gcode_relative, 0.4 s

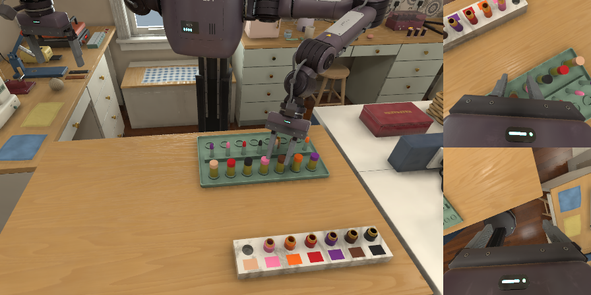R 445 -322 1184, 0 0 -100, 0 -100 0, 110. L 502 308 979, 46 -14 -87, -29 -96 0, 41. Base. Camera 1072 242 1500, -74 -13 -66, -18 98 1

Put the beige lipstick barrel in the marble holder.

T1 G91 G1 X-0.1 Y0.3 Z0.1
T2 G91 G1 X-90.2 Y2.9 Z3.6 A-0.1 B-0.1 C-12.0 S41.0
